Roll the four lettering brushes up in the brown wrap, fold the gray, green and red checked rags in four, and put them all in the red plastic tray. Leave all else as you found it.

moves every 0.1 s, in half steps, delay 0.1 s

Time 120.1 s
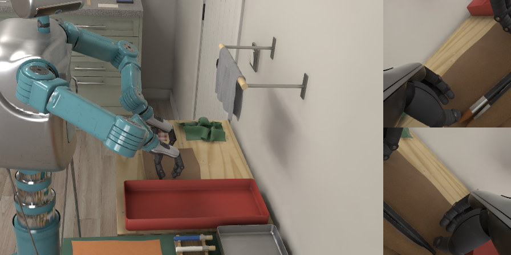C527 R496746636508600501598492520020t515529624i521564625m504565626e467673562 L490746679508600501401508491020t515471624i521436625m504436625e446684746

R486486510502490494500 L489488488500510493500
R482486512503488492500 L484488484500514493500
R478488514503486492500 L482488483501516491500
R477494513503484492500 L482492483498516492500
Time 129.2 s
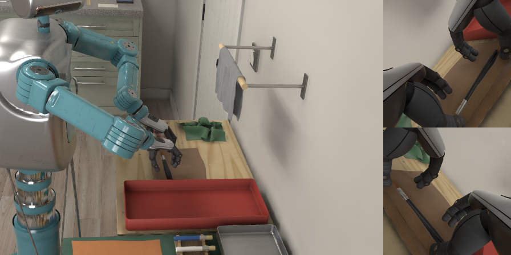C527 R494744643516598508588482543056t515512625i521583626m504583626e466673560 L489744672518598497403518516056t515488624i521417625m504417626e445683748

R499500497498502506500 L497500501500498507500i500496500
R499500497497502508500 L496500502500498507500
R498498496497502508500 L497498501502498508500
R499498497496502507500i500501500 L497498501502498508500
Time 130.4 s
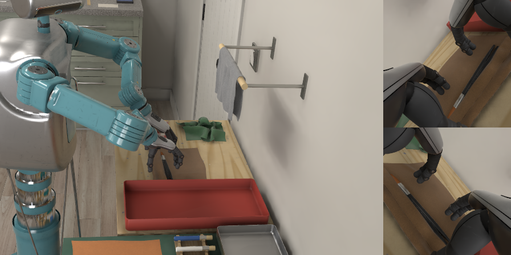C527 R492743641502600501592497539080t515500625i521594626m504594626e468668563 L486743672502600499401502511070t515496624i521411625m504411625e447680746

R500500500498502503500 L499500502501498503500
R501500498 L498500499501500503500
L500500500501500503500
hold
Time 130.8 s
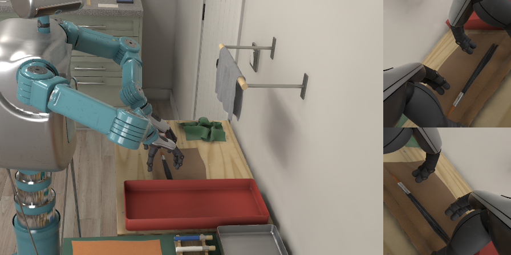C527 R492743641500600500593500538080t515500625i521594626m504594626e468668563 L486743672500600500401500510070t515496624i521411625m504411625e448680746

hold
hold
R500504500 L500504500
R500510500 L498510499
R499516502 L498516499
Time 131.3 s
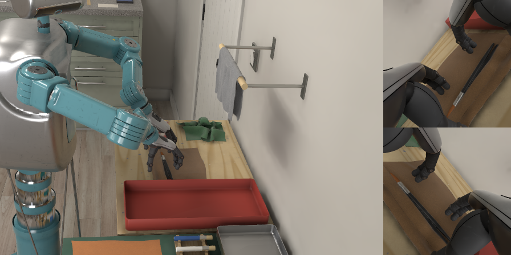C527 R492744641500600500593500538080t515500625i521594626m504594626e468668563 L486744673500600500400500510070t515496624i521411625m504411625e447681746

R499520502 L500520500
R497522501 L500522500
R498522499 L500522500
R500518500 L501518498501500498500
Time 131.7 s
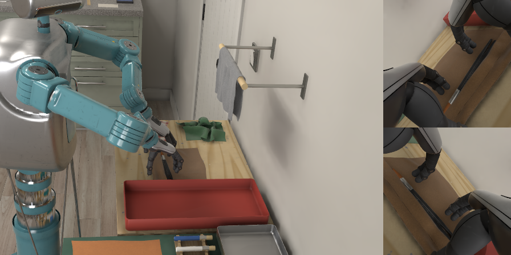C527 R492748641500600500593500538080t515500625i521594626m504594626e468671564 L486748673500600500400500510070t515496624i521411625m504411625e447683745

R500512500 L501512498
R500506500 L500506500
hold
hold
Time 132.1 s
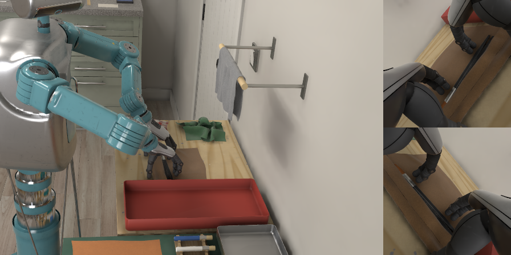C527 R492750641500600500593500538080t515500625i521594626m504594626e468673564 L486750672500600500400500510070t515496624i521411625m504411625e447684745

L500500500
Rt500502500i500498500m500498500 Lt500497500i500503500m500503500
Rt500507500i500492500m500492500 Lt500491500i500508500m500508500
Rt500511500i500489500m500488500 Lt500487500i500512500m500512500
Rt500511500i500489500m500488500 Lt500488500i500512500m500512500
Rt500510500i500489500m500488500 Lt500489500i500512500m500512500
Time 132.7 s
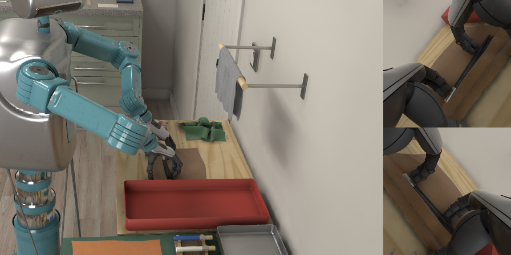C527 R492750641500600500593500538063t515507625i521586626m504585626e468673564 L486750672500600500400500510052t515487624i521420625m504420626e447684745

Rt500510500i500489500m500488500 Lt500490500i500507500m500506500
Rt500510500i500488500m500488500 Lt500503500i500498500m500506500
Rt500510500i500494500m500494500 Lt500500499i500503500m500502500
Rt500508500i500494500m500496500 Lt500496499i500506499m500504499
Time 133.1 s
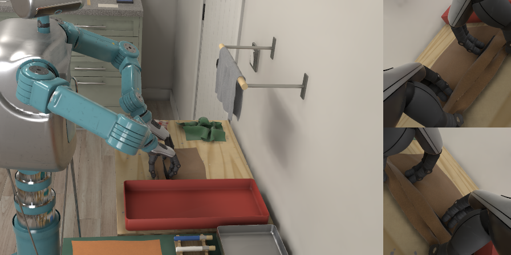C527 R492750641500600500593500538039t515518625i521573626m504571626e468673564 L486750672500600500400500510038t515481625i521426626m504429626e447684745

Rt500502499i500496499m500497499 Lt501491499i500509499m500503499
Rt500505499i500492499m500494499 Lt500494499
Rt500505499i500493499m500494499 Lt500495500i500504500m500502500
Lt500497500i500503500m500502500
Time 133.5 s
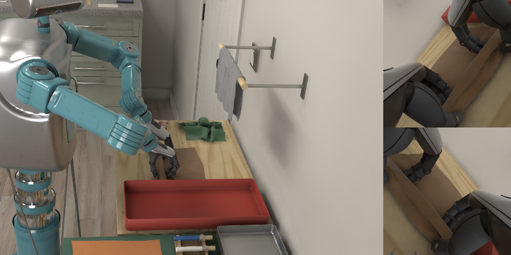C527 R492750641500600500593500538028t515524624i521567625m504566625e468672564 L486750672500600500400500510027t516475623i521433625m504433625e447684745

Rt500501500i500503500m500504500 Lt500497500i500503500m500502500
Ri500505501 Lt500501500i500498500m500498500
Lt499502501
Ri500502500 Li500496501
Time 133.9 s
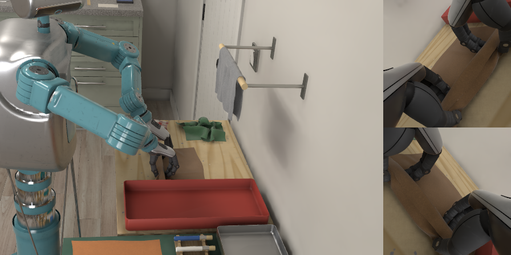C527 R492750641500600500593500538027t515526624i521568625m504568625e468673564 L486750672500600500400500510025t516474624i521434625m504433625e447684745

Li500498500
Lt500499500
Lt500499500i500501500
Ri500499500
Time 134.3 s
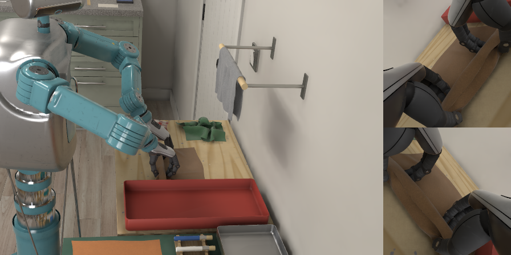C527 R492750641500600500593500538028t515526624i521569625m504569625e468673564 L486750672500600500400500510029t515475625i521431625m504431625e447684745

Rt500497500i500501500m500502500 Lt500501500i500499500m500499501
Rt500492500i500507500m500507500 Lt500507500i500493500m500493501
R502500501t500489500i500511500m500510500 Lt500511500i500489500m500489501
L503500499m500491500
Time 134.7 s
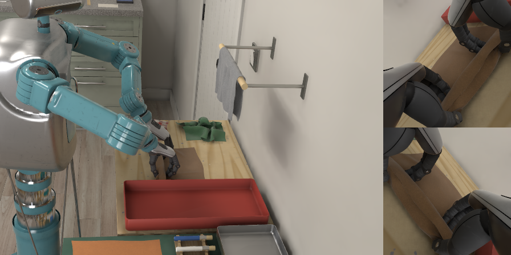C527 R492750641500600500593500538036t515522624i521572625m504573625e468673564 L486750672500600500400500510035t515478625i521428626m504428626e447684745

R503500502 L504500501
hold
R503498499 L502498501
hold
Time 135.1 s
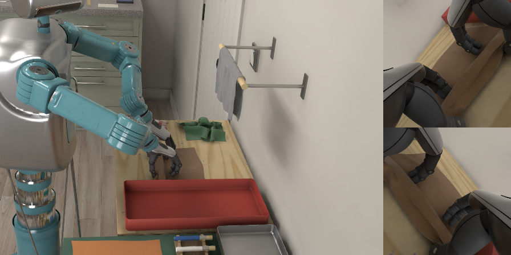C527 R492750641500600500593500538049t515515624i521579625m504579625e468672564 L487750672500600500400500510050t515485625i521421626m504421626e447684745

hold
hold
R502494501 L502492501
R503484499 L502484501
R504472498 L503474502499500502500
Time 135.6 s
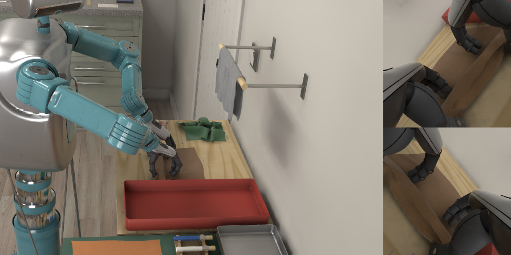C527 R493749641500600500593500538050t515515624i521579625m504579625e468671564 L487749673500600500400500510050t515486625i521421626m504421626e447683745

R507466497 L505466503
R514466497501502503500 L514464507500498500500
R525470495501504503500 L527470513500496500500
R541480494500506500500 L539480521500492500500
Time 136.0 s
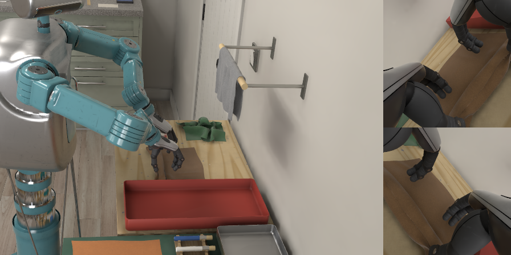C527 R495742641499600500593500537050t515515624i521579625m504579625e468667562 L489742674500600500400500509050t515486625i521421626m504421626e447679747

R552488491500510500500e506484506 L548488525500490500500e505482503
R553494492500510500500e506486509 L551494527500490500500e506484502
R554496491500510500500e505490511 L553496526500492500500e506488499
R553500492500510500500 L551500525500492500500
